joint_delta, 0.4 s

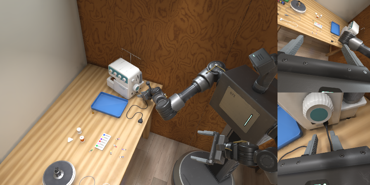R joints 70 -8 129 112 -7 -44 100, 372 -625 66, 29 -71 -64, -93 -37 0, 36. L joints 95 45 -58 136 -63 -7 -33, 473 87 486, 45 -74 -51, -71 -64 29, 110. Torso joints 812. Base. Camera 958 385 1337, -34 -59 -73, -89 45 4

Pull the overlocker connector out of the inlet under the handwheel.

R481532491462511497487500 L501498500500499499501500 B500500500
